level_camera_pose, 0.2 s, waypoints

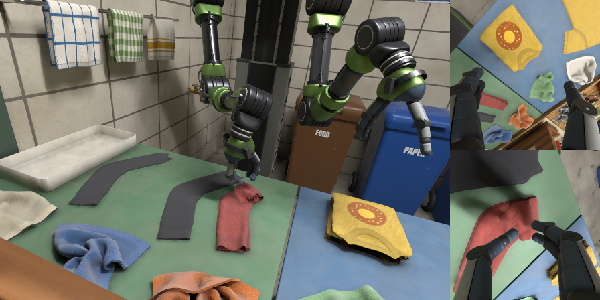R 95 398 655, 27 95 18, 80 -33 51, 22, tips 0 -20 145, 12 19 146, -12 19 147. L 387 191 524, 7 99 -16, 38 -17 -91, 126, tips 0 75 145, 12 -74 147, -12 -74 147. Base. Camera 1273, 4 43 90, 100 -8 0
R524600414527595518580467551022t500500500i500500500m500500500 L597548381507599484538483409126t500500500i500500500m500500500 B500500500

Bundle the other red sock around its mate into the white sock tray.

R529601417513599509583484553022
